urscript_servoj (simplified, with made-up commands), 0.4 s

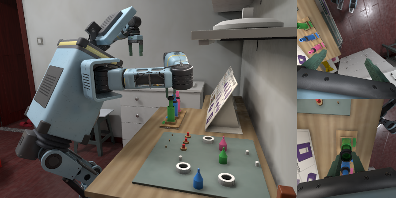R joints 122 51 -80 113 95 -100 11, 472 -240 179, 0 0 -100, -78 62 0, 30. L joints 147 24 -76 83 113 -116 68, 484 120 403, 0 0 -100, 0 100 0, 110. Torso joints 352. Base. Camera -384 -1179 476, 58 78 -24, 80 -60 -3
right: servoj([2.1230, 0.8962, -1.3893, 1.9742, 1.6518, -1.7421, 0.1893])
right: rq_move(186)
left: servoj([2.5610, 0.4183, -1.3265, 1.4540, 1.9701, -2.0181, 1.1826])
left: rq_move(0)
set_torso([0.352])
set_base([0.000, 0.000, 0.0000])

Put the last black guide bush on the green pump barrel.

right: servoj([2.1035, 0.8991, -1.3966, 1.9803, 1.6317, -1.7257, 0.1889])
right: rq_move(254)
set_base([0.000, 0.000, -0.0005])
